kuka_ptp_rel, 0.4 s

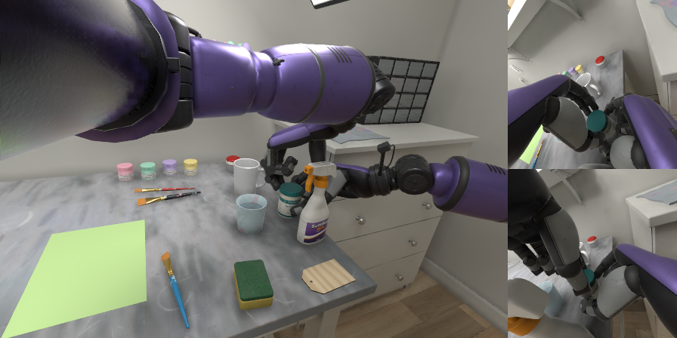R joints 40 42 -52 105 42 -32 80, 807 -101 42, 9 82 -56, 99 -11 0, 34, tips 26 41 217, 27 125 219, 11 79 109, -18 74 98, -39 73 89. L joints 87 -3 -90 77 47 -102 109, 806 -92 100, 0 1 -100, -85 -53 -1, 62, tips 26 -37 218, 42 -126 220, 11 -125 219, -17 -70 116, -38 -68 104. Torso joints 404. Camera 235 287 435, 84 -37 -39, -38 -92 6

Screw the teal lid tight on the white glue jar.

R: GRIP(19.3)
L: PTP_REL {A1 -0.20, A2 0.52, A3 -0.01, A4 0.41, A5 0.01, A6 0.93, A7 -1.30}
L: GRIP(43.6)
L: SET_thumb({thumb_x 2.3, thumb_y -29.8, thumb_z -6.9})
L: SET_index({index_x -0.8, index_y 15.1, index_z -2.9})
L: SET_middle({middle_x -1.1, middle_y 11.3, middle_z -5.0})
L: SET_ring({ring_x 0.0, ring_y 0.1, ring_z -5.4})
L: SET_little({little_x 0.6, little_y -1.0, little_z -4.9})
